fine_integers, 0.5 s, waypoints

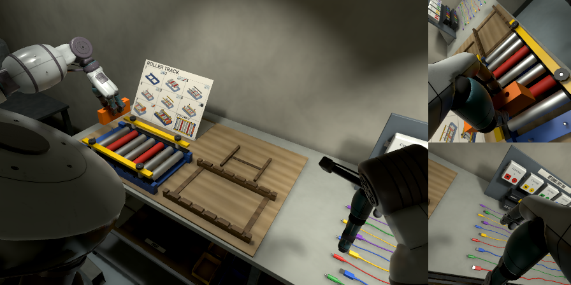R 635 -256 320, 0 0 -100, 100 0 0, 119, tips 21 -14 152, 30 130 154, 6 130 155. L 552 721 201, 16 16 -97, -27 96 11, 23, tips 21 -37 153, 29 -80 155, 5 -81 154. Base. Camera 128 -288 795, 59 55 -59, 72 -70 6
63526,-25616,31981,-22214,-22212,-15,11900,2130,-1357,15191,2994,12957,15361,575,13025,15452,55203,72078,20139,-3826,29263,2049,2266,2095,-3699,15253,2920,-7954,15490,531,-8058,15401,0,0,0

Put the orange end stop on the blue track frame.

63518,-25635,31980,-22221,-22215,-2,11900,2125,-1353,15192,2996,12954,15362,572,13023,15453,50532,77459,13123,-3842,29301,2110,765,2337,-5911,14512,2920,-6153,14890,632,-7258,15101,8,1,0
